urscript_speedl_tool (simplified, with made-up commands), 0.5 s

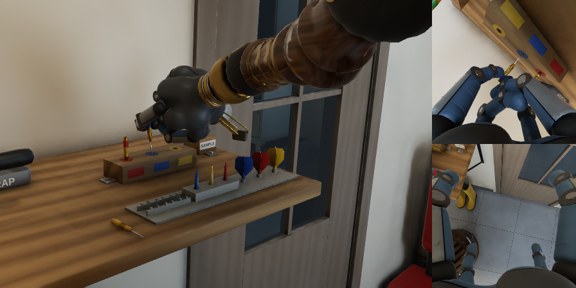R 446 114 1139, -51 77 38, 85 40 33, 195, tips 0 -110 179, 109 0 179, 0 109 179, -109 0 179. L -112 269 1050, -62 49 62, 32 87 -37, 0, tips 0 -20 148, 14 0 180, 0 24 106, -13 0 179. Base. Camera 363, 1 28 96, 100 -4 0

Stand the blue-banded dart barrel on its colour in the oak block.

right: speedl(in_tool([0.000, 0.000, 0.000, 0.00, 0.00, 0.00]), a=5)
right: rq_move(0)
right: set_thumb([0.000, 0.000, 0.000])
right: set_index([0.000, 0.000, 0.000])
right: set_middle([0.000, 0.000, 0.000])
right: set_ring([0.000, 0.000, 0.000])
left: speedl(in_tool([0.001, 0.038, 0.002, -0.13, 0.00, 0.00]), a=5)
left: rq_move(255)
left: set_thumb([0.000, 0.000, 0.000])
left: set_index([0.000, 0.000, 0.000])
left: set_middle([0.000, 0.000, 0.000])
left: set_ring([0.000, 0.000, 0.000])
set_base([0.000, 0.000, 0.000])
